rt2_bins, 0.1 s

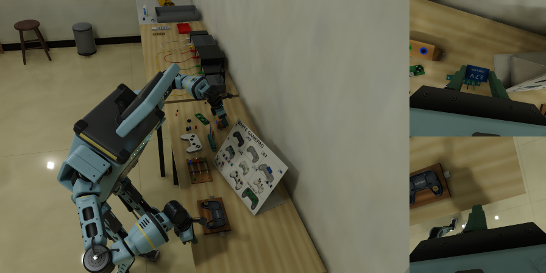R 512 -210 123, 30 17 -94, 49 -87 0, 0. L 378 533 184, 33 22 -92, 56 -83 1, 51. Base. Camera 834 -958 1364, -28 72 -64, 93 38 2

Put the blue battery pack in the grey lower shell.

0 128 128 128 128 128 128 255 122 111 131 128 128 128 151 128 128 128
